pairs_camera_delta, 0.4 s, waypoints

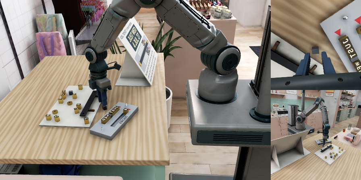R -144 48 1114, 6 87 49, 56 38 -74, 26. Base. Camera 629, -6 -87 -49

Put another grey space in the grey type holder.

position x=+1 y=+20 z=+12 | base forward=+0 left=+0 turn_left=+0.0
